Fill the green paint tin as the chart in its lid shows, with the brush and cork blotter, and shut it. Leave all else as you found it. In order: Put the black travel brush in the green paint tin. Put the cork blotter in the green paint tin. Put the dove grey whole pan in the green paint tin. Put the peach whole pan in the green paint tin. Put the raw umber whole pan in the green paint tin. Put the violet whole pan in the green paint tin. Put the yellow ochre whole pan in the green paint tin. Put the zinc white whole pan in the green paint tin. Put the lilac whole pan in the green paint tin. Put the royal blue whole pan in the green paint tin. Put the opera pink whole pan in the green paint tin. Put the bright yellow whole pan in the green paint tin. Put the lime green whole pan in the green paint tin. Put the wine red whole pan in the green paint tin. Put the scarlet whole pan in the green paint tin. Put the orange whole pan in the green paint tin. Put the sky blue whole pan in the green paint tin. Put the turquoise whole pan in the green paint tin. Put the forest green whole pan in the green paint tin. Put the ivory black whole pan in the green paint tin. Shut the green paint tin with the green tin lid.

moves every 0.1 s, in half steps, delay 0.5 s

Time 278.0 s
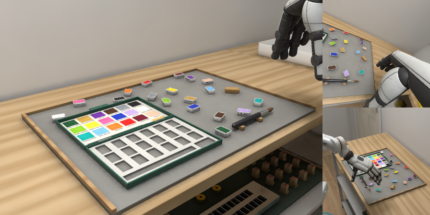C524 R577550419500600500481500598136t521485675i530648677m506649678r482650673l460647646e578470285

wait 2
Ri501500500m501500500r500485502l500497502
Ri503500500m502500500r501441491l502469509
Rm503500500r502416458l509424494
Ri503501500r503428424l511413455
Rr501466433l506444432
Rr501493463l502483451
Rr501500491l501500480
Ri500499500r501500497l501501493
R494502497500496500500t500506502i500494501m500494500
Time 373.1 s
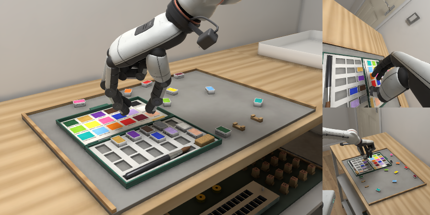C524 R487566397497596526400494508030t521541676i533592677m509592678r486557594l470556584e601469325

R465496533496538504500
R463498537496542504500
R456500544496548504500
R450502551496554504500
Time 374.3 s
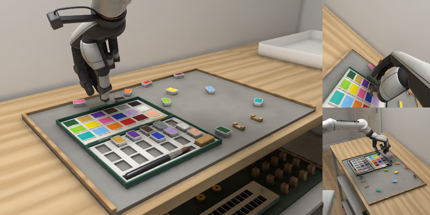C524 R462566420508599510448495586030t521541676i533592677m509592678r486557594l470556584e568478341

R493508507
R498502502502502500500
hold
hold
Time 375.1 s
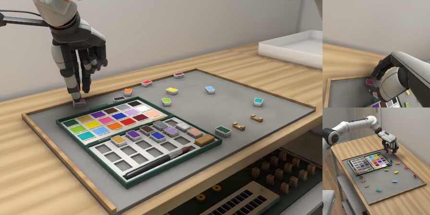C524 R448571433505600505501495600030t521541676i533592677m509592678r486557594l470556584e543498352

R502496498
hold
hold
hold
R502508498
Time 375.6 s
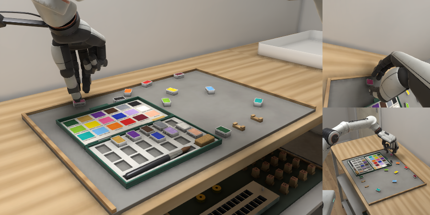C524 R448571433505600505500495600030t521541676i533592677m509592678r486557594l470556584e543498352

R504518500498498500500
R504520500
R504514500
R502506496
R503500494
R505496490
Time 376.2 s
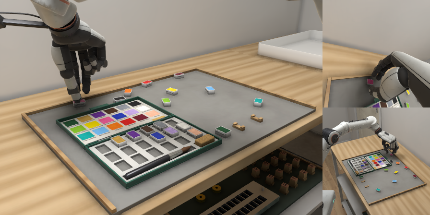C524 R448572433505600505500495600030t521541676i533592677m509592678r486557594l470556584e543498352

R509496483
R510498481
R510496481
R507492489i500500501
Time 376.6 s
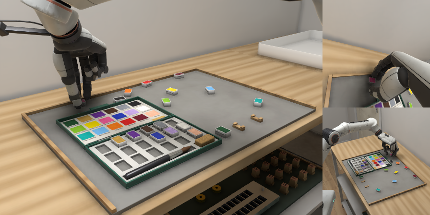C524 R448575433505600504499496600030t521541676i533592677m509592678r486557594l470556584e543498352

R504484500
R512478517497500506500
R521478528495500510500
R518484523497500508500
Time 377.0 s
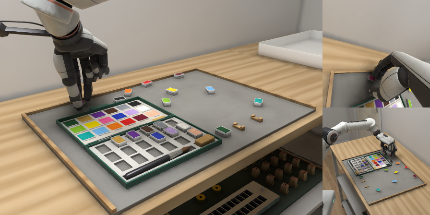C524 R449575430505600505499495600030t521541676i534593678m509592678r486557594l470556584e544496351

hold
hold
hold
R502496498500510500500
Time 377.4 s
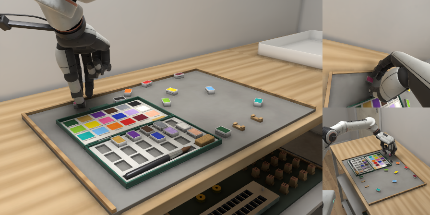C524 R450573430503600504499496600030t521541676i534593679m509592678r486557594l470556584e546494350

R500496498500520500500
R498502498500528500500
R500512500500532500500
R502520500500522500500
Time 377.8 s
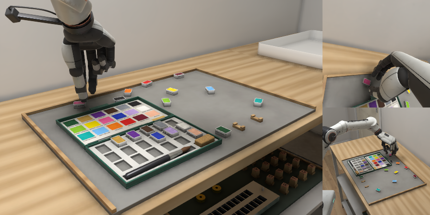C524 R452571433500600502499498600030t521541676i534593679m509592678r486557594l470556584e549492351

R502524498t500502500i500497499m500498500
R502520498t501503499r500500499
R502516498t500502500i500497500r500500501
R502508500t500506500i500496500m500495500r500500501
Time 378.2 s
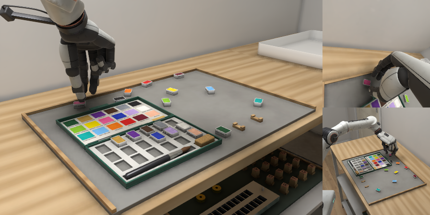C524 R451572433500600502516498599030t521541676i534593679m509592678r486557594l470556584e545496352

Rt500508501i500496500r500500501
Rt500503500i500495500m500495500
Rt500504500i500495500m500495500r500500499
Rt500501500i500500499m500499500
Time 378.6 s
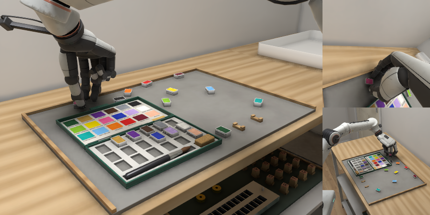C524 R451577433500600502522498598026t521543676i534590678m509590678r486557594l470556584e542499353

R502498498t501506499i500500499m500499499r500500498l500500499
Rt501506498r500500496l500500496
Ri499497500r500500496
R502492498t500503499m500499500r500500496l501501496
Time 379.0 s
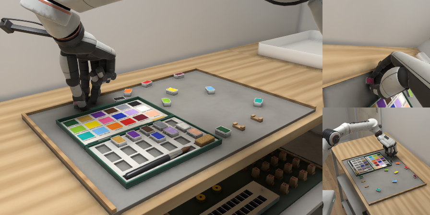C524 R451577433500600502522498598016t521548677i534586678m509585678r486557594l470556584e542499353

R502486498i499495499r500500496l501501497
R502478500r500500496l501501497
R504472498500498500500r500501496l500501497
R513468487500484498500
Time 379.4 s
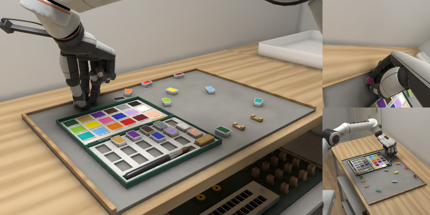C524 R451577433500600502522498598013t522551676i534587678m509584677r486557591l469556582e542499353

R522464472500468496500
R531470459501454492500r499502498
R536478451501444490500
R541484444501438490500
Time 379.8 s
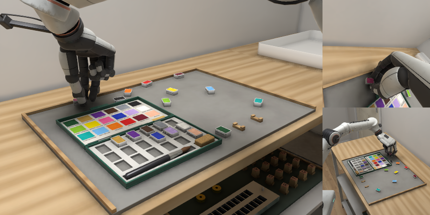C524 R451575433500600502522498598013t521550676i534586678m509583677r486557587l470557578e542499353

R541484446503438492500
R541488446503438494500
R541492446503438494500
R543494446505440493500
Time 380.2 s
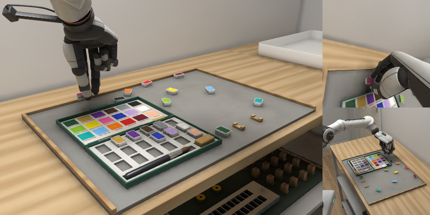C524 R456569427504600503495497600013t521550676i534586678m509583677r486558584l469558576e551490349

R543494446505440493500
R542494448506442495500
R540496454506446495500
R535498459506452497500
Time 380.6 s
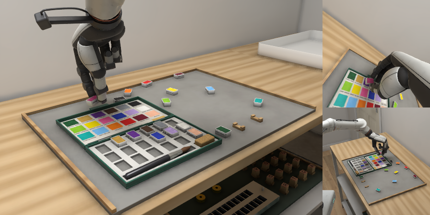C524 R465566415509599510450496586013t521550676i534586678m509583677r485559584l469558576e568477340

R531500463504458498500
R527500469502462498500
R526500472502466498500
R524500474502468500500
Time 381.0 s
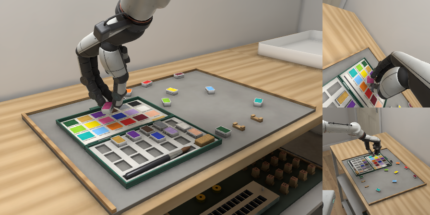C524 R473565404507598520417495556013t521550676i534586678m509583677r485559584l469558576e585471333

R524502476502470500500
R522502476502470500500
R522502476502472500500
R524502476502470500500
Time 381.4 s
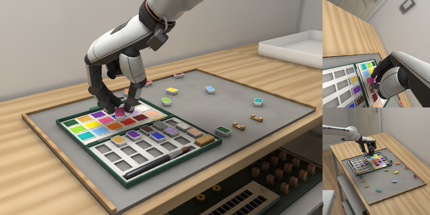C524 R479566397502597526404495526013t521550676i534586678m509583677r485559584l469558576e595470328

R522504474502470502500
R522506474502470502500
R522510476502470500500
R517510482502478500500
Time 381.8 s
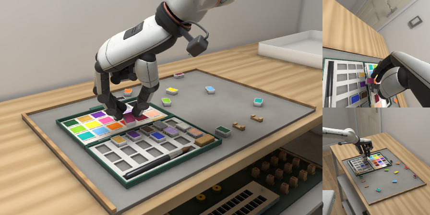C524 R483566391496595529400495503013t521550676i534586678m509583677r485559584l469558576e601469325

R511510491500486502500
hold
hold
R502500500
